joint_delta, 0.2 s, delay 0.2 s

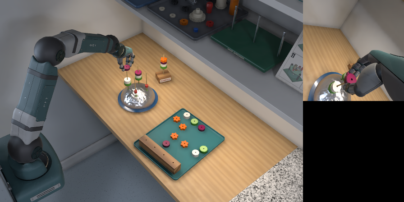R joints -25 30 93 18 0, 633 279 214, 2 1 -100, 91 42 2, 27, tips 15 26 124, 21 67 125, 4 68 125. Torso joints 676. Camera -37 -920 1316, 40 59 -70, 82 -57 -1

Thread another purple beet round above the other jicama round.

R500520513466500484t500505499i500498499m500498499
